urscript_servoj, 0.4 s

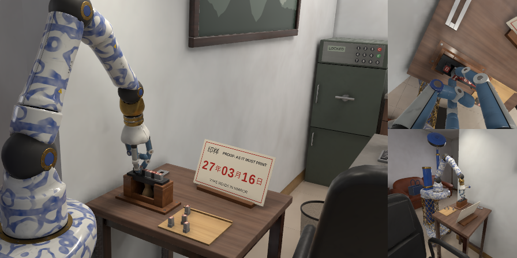R joints -2 21 -2 119 2 30 94, 492 6 120, 17 1 -99, -8 -100 -2, 24, tips 0 29 102, 14 8 149, -13 7 149. Torso joints 532. Base. Camera -551 -672 608, 87 41 -28, 43 -90 3
servoj([-0.0369, 0.3700, -0.0309, 2.0761, 0.0361, 0.5300, 1.6362])
rq_move(212)
set_thumb([0.000, 0.029, 0.102])
set_index([0.014, 0.008, 0.149])
set_middle([-0.013, 0.007, 0.149])
set_torso([0.532])
set_base([0.000, 0.000, 0.0000])

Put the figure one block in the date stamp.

servoj([-0.0174, 0.4503, -0.0267, 1.9486, 0.0496, 0.6999, 1.6144])
rq_move(239)
set_index([0.010, 0.007, 0.148])
set_middle([-0.009, 0.006, 0.148])
